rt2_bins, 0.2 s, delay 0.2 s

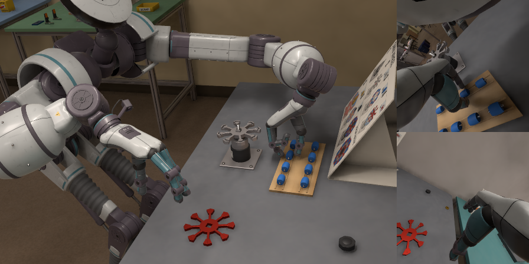R 640 -417 202, 31 -12 -94, 94 -14 32, 119, tips 21 -14 152, 30 130 154, 6 130 155. L 754 55 33, 20 -17 -97, 96 22 16, 16, tips 21 -33 153, 23 -83 154, 9 -55 93. Camera 1196 -1034 815, -49 71 -50, 85 50 -13

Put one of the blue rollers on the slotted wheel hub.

0 128 128 128 128 128 128 0 128 128 128 128 128 128 128 128 128 128 128 128 128 128 128 234 128 127 128 128 129 128 128 128 128
